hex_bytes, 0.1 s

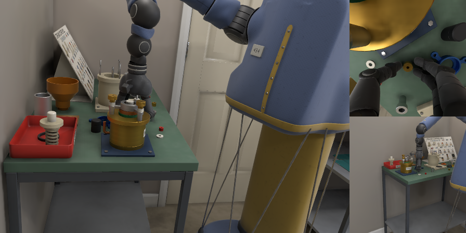R -96 378 954, 0 100 1, -93 0 37, 29, tips 0 -26 177, 15 25 178, -15 25 178. Camera 400, 4 33 94, 99 -13 0

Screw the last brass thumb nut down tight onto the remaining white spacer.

800800800800800800D428008268008007D67FF8007DF800
